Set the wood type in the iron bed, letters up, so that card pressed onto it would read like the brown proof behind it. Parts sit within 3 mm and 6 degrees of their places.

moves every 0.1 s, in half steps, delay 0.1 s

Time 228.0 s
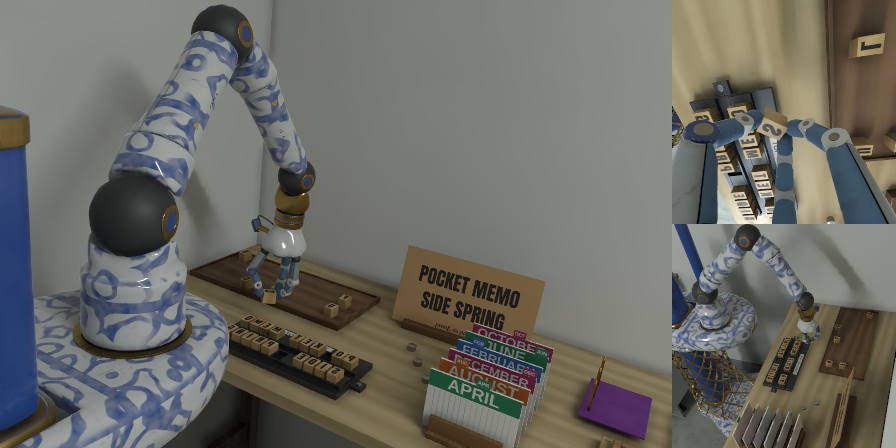C518 R480635539490599501592509538021t500467647i509506647m491506648e454509501

R529502382505434507500
R531506385507436506500
R527512393507440506500
R519518422506456504500
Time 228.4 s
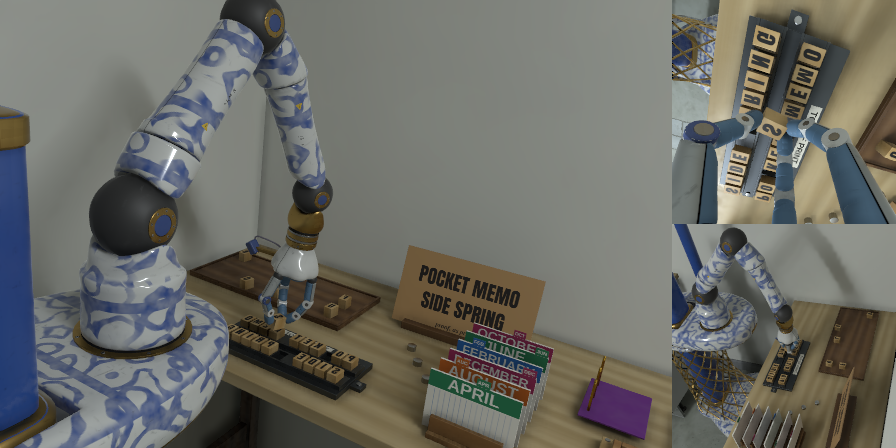C518 R486636515485599501565509576021t500467647i509506647m491506648e467503488

R512522454503472503500
R505516481
R502506495
hold
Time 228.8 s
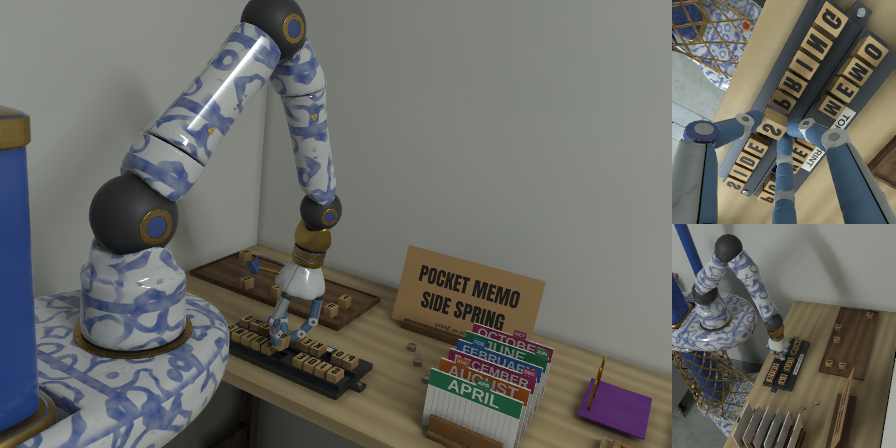C518 R488640506483599500550508586021t500467647i509506647m491506648e476503483

hold
R499506498499500498500
R497514499
R497516499
